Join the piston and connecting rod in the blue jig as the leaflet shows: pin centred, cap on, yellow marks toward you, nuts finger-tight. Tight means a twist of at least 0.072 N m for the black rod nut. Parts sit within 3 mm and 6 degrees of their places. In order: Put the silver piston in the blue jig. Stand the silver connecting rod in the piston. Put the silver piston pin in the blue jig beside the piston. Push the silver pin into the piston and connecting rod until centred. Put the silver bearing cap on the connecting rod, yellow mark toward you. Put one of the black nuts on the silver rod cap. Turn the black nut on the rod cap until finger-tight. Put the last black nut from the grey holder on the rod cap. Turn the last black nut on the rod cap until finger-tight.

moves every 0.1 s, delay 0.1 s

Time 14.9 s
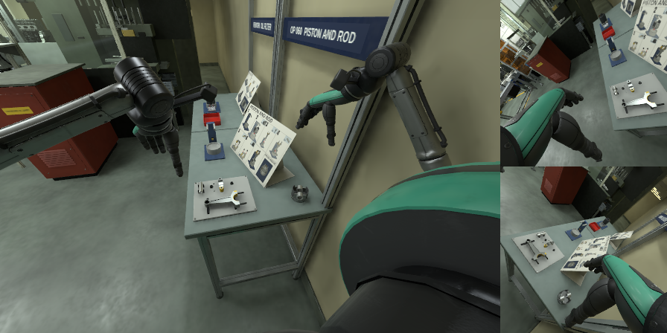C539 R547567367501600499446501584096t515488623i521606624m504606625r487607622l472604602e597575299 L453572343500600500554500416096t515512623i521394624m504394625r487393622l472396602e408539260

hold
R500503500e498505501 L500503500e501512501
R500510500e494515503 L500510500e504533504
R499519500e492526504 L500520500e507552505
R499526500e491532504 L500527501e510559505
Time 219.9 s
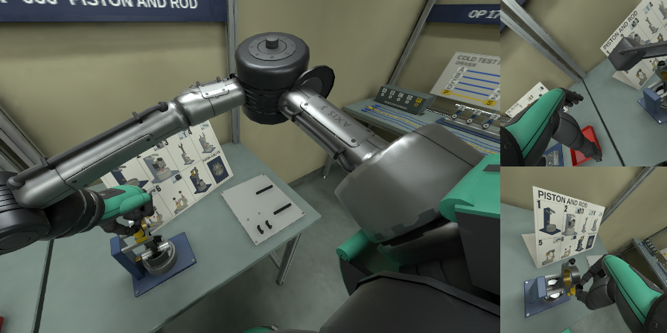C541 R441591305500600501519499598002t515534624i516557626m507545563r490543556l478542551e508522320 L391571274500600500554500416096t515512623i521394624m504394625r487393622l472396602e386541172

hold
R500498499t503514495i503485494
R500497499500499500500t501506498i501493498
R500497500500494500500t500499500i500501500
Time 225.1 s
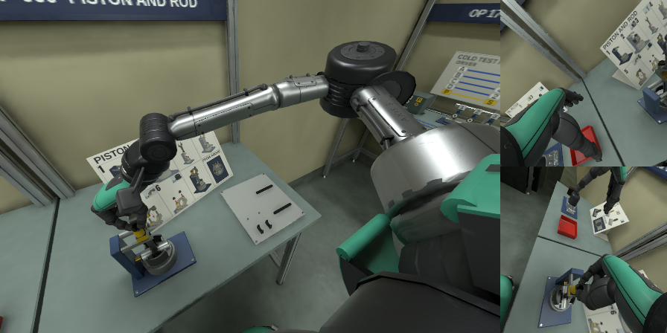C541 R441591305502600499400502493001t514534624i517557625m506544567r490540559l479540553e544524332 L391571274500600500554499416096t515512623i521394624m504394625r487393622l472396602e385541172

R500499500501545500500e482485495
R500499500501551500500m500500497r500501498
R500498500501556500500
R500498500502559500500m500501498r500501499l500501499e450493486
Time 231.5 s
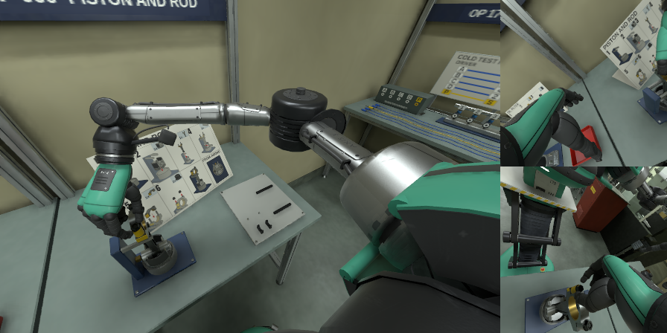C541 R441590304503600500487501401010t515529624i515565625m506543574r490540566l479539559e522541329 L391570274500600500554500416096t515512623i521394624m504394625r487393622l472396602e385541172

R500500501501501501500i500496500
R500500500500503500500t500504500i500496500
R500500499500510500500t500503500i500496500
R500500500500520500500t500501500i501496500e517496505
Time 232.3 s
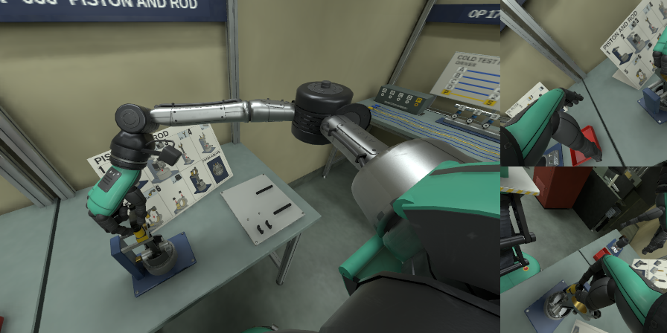C541 R441591305502600501436502423003t515533624i516558625m506543574r490540566l479539559e533538332 L391571274500600500554500416096t515512623i521394624m504394625r487393622l472396602e385540172

R500498500500549501500m500500497r500500497l501500497
R500498500501545502500i503485494m500500497r500500497
R500499499501542501500m500500497l501501498e503467494
R500499499500542501500m500500497r500500497l500500498e494468492
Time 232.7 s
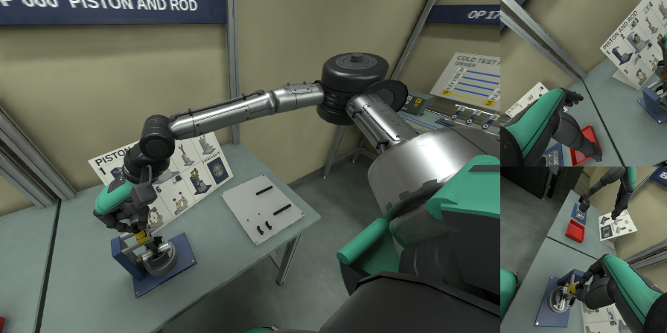C540 R441592305502600500402502479001t515535624i517558625m506544570r490540562l479540556e543528333 L391572274500600500554499416096t515512623i521394624m504394625r487393622l472396602e385541172

R500499500500543500500
R500498500501545500500m500500497r500501497l500500498
R499498500501550500500
R499498500501556501500m500500497r500501497l500501498e458490489
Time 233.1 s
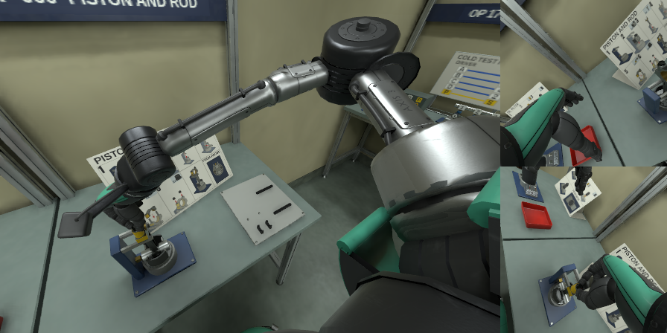C541 R441591305502600499408502538001t515535624i517558625m506544567r490541559l479540554e540517330 L391571274500600500554500416096t515512623i521394624m504394625r487393622l472396602e385541171

R499498500502559501500
R500498500502560500500m500501498r500501498l500501498
R500498500501560499500e447500479
R500498500501556499500
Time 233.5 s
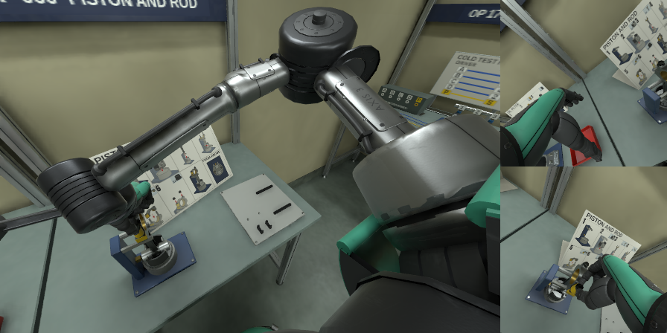C541 R441591305499600499463501593001t515535624i517558625m506544564r490542556l478541551e523515326 L391571274500600500554500416096t515512623i521394624m504394625r487393622l472396602e385541172

R500498500501544499500
R501498500501530499500
R501498500501516499500
R501498500501507499500
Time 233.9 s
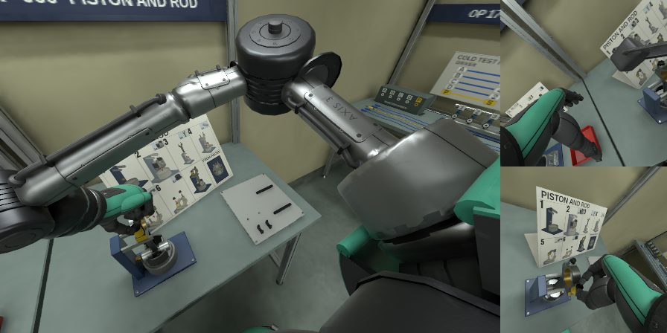C541 R441591305500600500517500598001t515535624i517558625m506545564r490542556l478541551e509517319 L391571274500600500554500416096t515512623i521394624m504394625r487393622l472396602e385541172

hold
hold
R500499500500500500500t504516494m500500499r499501500l500501500
hold
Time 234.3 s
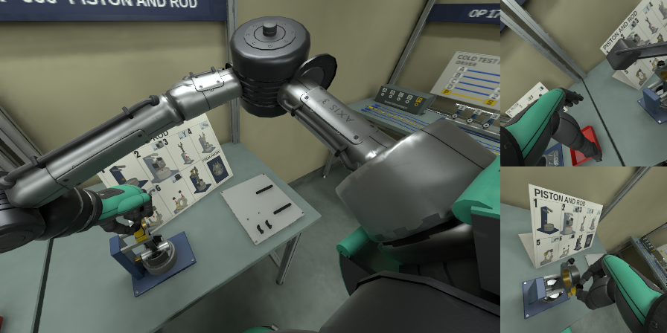C541 R441591305500600501521499598001t515535624i517558625m506545563r490542556l478541551e507518318 L391571274500600500554500416096t515512623i521394624m504394625r487393622l472396602e385541172

hold
hold
R500498500t502512496i501490496
R500497500500499500500t500503499i500497499
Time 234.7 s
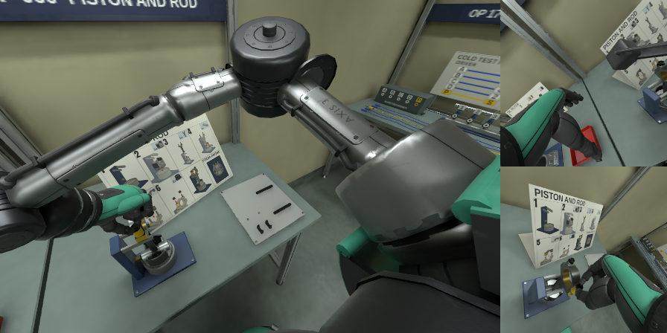C541 R441591305500600501521499598001t516535624i517558625m506545563r489543556l478542551e507518319 L391571274500600500554500416096t515512623i521394624m504394625r487393622l472396602e385541172

R500496500500494500500t500499500i500501500
R500496500500487500500t500499500i500501500
R500498500500471500500t500498500i500502500e520491509
R500500500499457500500t500497500i500503500
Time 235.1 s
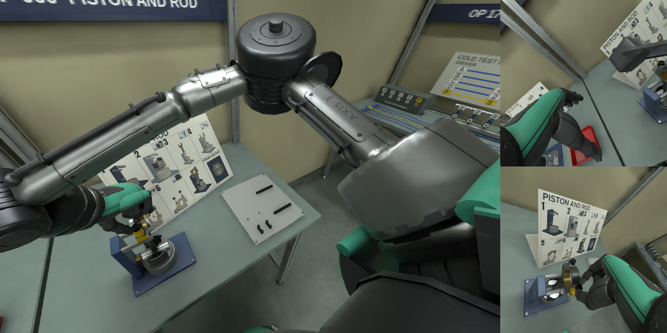C541 R441590305500600501508499600004t516534624i517559625m506545563r489543556l478542551e509517319 L391571274500600500554500416096t515512623i521394624m504394625r487393622l472396602e385541172

R501499500499449500500i500502500
R501500500500447500500t500498500i499502500m500500502r500500503l500500502e546497518
R501500500500446500500t500498500i499502500m500499506r500499504l501498505
R500500499500446500500i499502500m500499509l501497506
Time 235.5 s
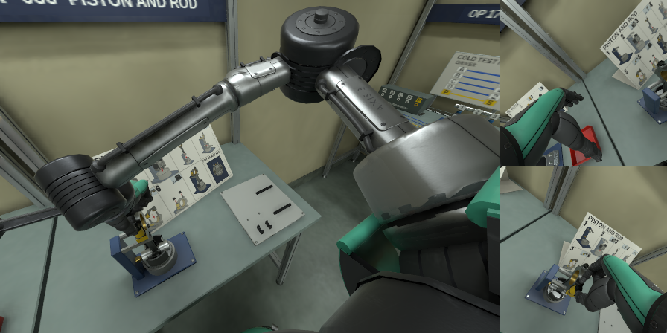C541 R441590305501600501443500582008t515531624i516562625m506545564r489543558l478542552e523515325 L391571274500600500554500416096t515512623i521394624m504394625r487393622l472396602e385541172

R500500499499446500500r500498506l501499503e543508511
R501500499499447500500i499501500m500501504l500500502
R501500500499452500500m500500502r500499504l500500502e524502503
R500500500499457501500m500500502
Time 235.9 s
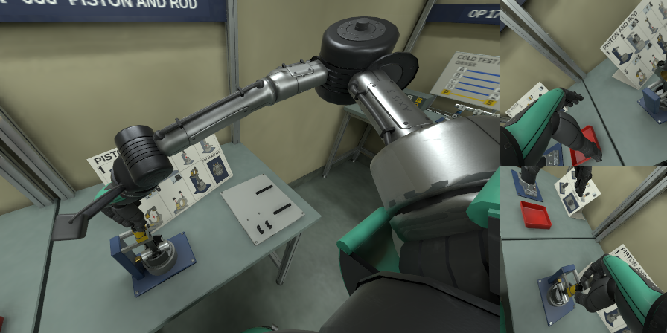C541 R441590304502600501403502522010t515530624i515564625m506544572r490540564l478540557e539517330 L391571274500600500554500416096t515512623i521394624m504394625r487393622l472396602e385541172

R499499501499460501500r500500502
R499499500499460500500m500500502l501500501e503533508
R500500500499459500500e498551509
R501502500499455499500
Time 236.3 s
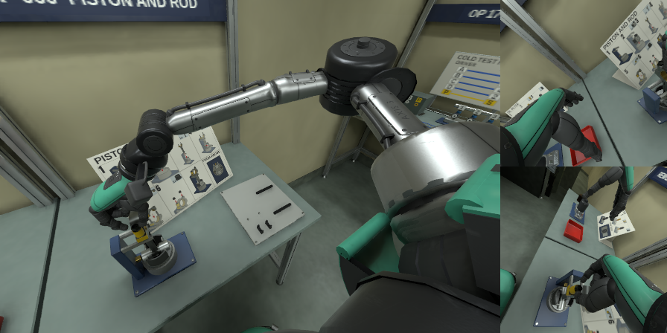C541 R441590304502600501406502467010t515529624i515565625m507543574r490540566l478540559e543523332 L391571274500600500554500416096t515512623i521394624m504394625r487393622l472396602e385540172

R501502501499451499500l500499501
R500501500499447500500
R499501499499447500500
R499500499499455500500
